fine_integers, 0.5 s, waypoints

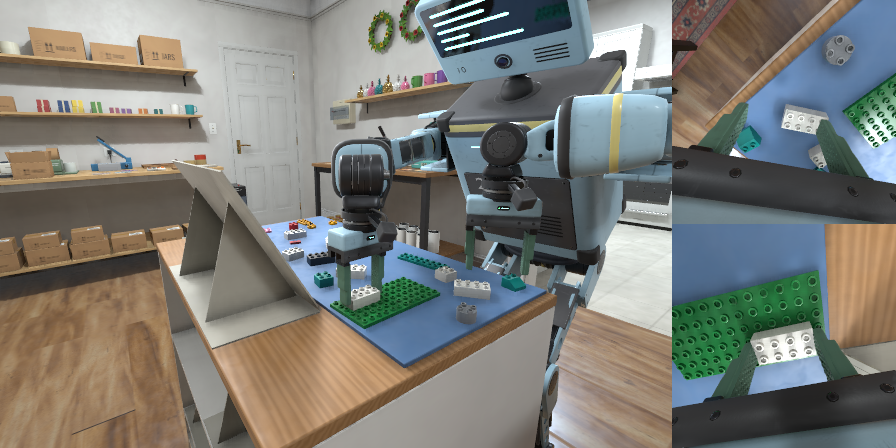R 638 -6 36, 0 0 -100, 100 -3 0, 62. L 446 139 81, 0 0 -100, 53 -85 0, 78. Base. Camera 1013 414 304, -59 -77 -24, -79 61 -2
63769,-556,3643,22515,21853,-36,6239,44584,13914,8102,-30166,-8709,10,7800,0,0,0

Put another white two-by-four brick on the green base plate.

63747,-482,3758,22463,21896,-94,7739,44594,13923,8128,-30168,-8711,4,7800,-2,-3,-1
